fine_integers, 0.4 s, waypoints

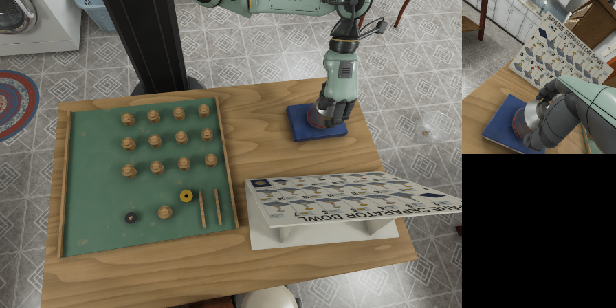R 497 542 105, 0 0 -100, 100 -9 0, 80, tips 19 6 149, 31 105 150, 8 105 150, -14 50 71. Base. Camera 821 172 707, -34 11 -94, 15 99 6
49679,54181,10501,23230,21148,-12,8005,1946,558,14852,3113,10453,15010,850,10492,15006,-1410,5001,7085,0,0,0

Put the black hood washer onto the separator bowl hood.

49706,54265,15892,23134,21261,-49,8217,1946,557,14850,3110,10670,15003,846,10685,15002,-1312,4887,7835,62,0,4
